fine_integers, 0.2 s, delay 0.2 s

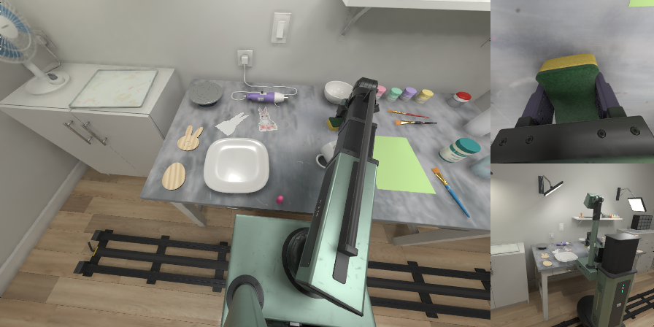R 649 -227 21, 0 0 -100, -99 -16 0, 53. Base. Head 6 59. Camera 22 177 599, 52 5 -85, 10 -100 0
64910,-22680,2060,23921,-20360,-50,5264,0,0,0,999,10240

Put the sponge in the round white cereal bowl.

67670,-19453,1991,23935,-20368,13,5088,0,2,3,995,10240
